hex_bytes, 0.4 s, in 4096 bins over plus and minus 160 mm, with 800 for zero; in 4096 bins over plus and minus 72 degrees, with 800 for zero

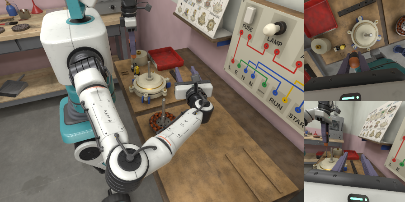R 128 439 674, -7 6 100, 100 -1 7, 55. L -103 437 861, 0 100 0, 15 0 -99, 29. Base. Camera 649, -2 67 74, 100 2 0

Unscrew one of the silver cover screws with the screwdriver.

80080080080080080092D80D8097FF8047F9D23FFF800800800
